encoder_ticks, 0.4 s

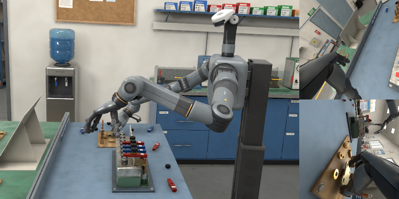R joints 36 47 -50 78 113 -30 -117, 663 -154 31, 69 18 -70, -15 98 11, 39, tips 17 7 124, 27 82 125, 6 44 74, -13 40 66. L joints 2 66 16 101 67 -72 -14, 542 540 269, 5 16 -99, -96 26 -1, 96, tips 17 13 122, 29 -106 123, 6 -107 125, -18 -107 121. Torso joints 768. Base. Camera 222 1826 719, 11 -97 -23, -99 -13 5
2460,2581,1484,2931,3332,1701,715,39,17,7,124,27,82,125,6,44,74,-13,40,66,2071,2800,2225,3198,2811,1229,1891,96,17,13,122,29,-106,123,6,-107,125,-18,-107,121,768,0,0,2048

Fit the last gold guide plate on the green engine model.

2485,2633,1452,2997,3328,1725,778,23,18,17,124,27,76,124,6,44,70,-13,40,62,2069,2800,2225,3199,2811,1230,1891,96,17,13,122,29,-106,123,6,-107,125,-18,-107,121,768,0,0,2048
